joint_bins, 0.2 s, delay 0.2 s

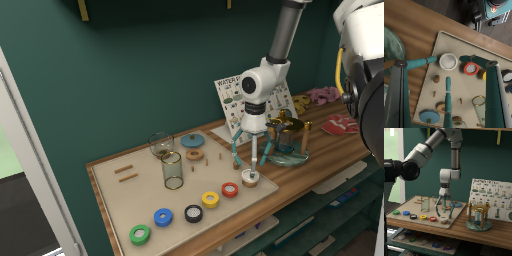R joints -13 137 -59 125 -34 13 108, 223 -507 77, 0 0 -100, 78 62 0, 69, tips 0 -41 199, 36 20 199, -35 21 199. Torso joints 390. Base. Camera 197 157 575, 28 -84 -47, -96 -29 -6

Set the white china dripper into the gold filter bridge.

117 121 132 125 127 120 129 97 128 130 128 126 127 128 130 126 128 128 128 128 128
